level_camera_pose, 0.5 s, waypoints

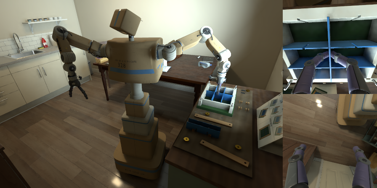R -519 565 1006, 0 100 0, 95 0 -30, 126, tips 0 -74 146, 0 74 147. L 575 624 1053, 1 100 -3, 53 2 85, 0, tips 0 8 145, 0 -7 146. Base. Camera 713, -3 49 87, 100 6 0
R370641501500600500595500470126t500500500i500500500 L644656513501600497553502585000t500500500i500500500 B500500500

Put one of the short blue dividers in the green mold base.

L644656513501600497553502585010t500507500i500492500
